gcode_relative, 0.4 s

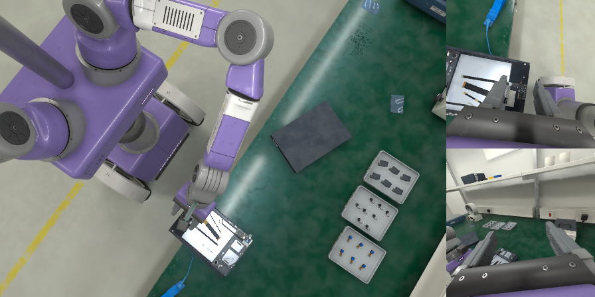R 463 -340 295, 86 50 -9, 50 -86 4, 94. L 416 -122 51, -4 -57 -82, -100 7 -1, 52. Camera 470 -9 932, -9 12 -99, 82 57 0

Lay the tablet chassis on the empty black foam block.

T2 G91 G1 X1.0 Y-0.4 Z-10.2 A0.0 B0.0 C0.0 S48.9
